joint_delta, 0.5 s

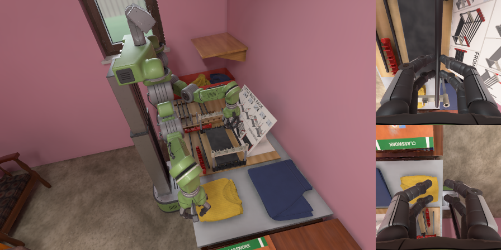R joints 85 14 88 13 115 154 -150, 127 -688 272, 0 0 -100, -100 0 0, 23, tips 18 -20 147, 18 19 147, -18 19 147, -18 -20 146. L joints -50 31 39 46 108 158 -21, 443 -215 204, 3 4 -100, 100 -1 3, 4, tips 18 9 146, 18 -12 146, -18 -12 146, -18 9 146. Torso joints 713. Base. Camera 138 -988 952, 4 75 -66, 98 -17 -13

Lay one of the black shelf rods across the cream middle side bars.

R500501499500500500500501t500500500i500501500m500500500r500500500 L504499484516513488508496t500482491i500526486m500525487r500476487 B500500500
